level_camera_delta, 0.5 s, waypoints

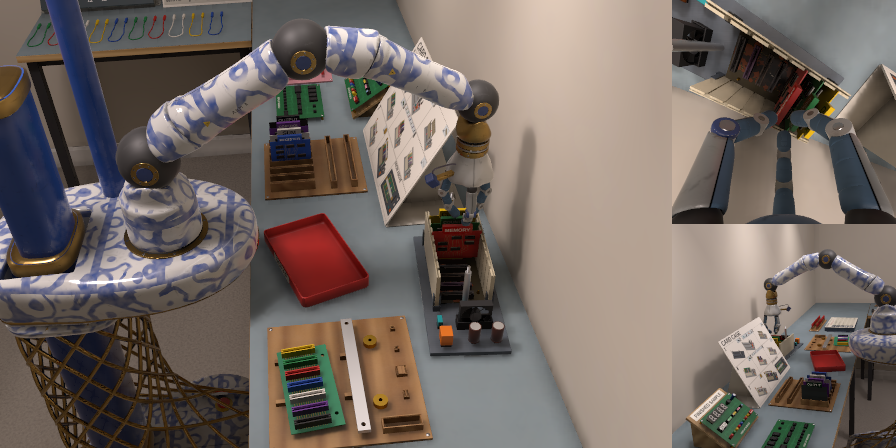R 227 860 1091, -1 100 0, -1 0 100, 19, tips 0 -18 146, 15 9 146, -15 9 147. Base. Camera 1003, -2 63 78, 100 3 0

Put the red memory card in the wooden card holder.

R500518502500500500492t500504500i496498500m504497500
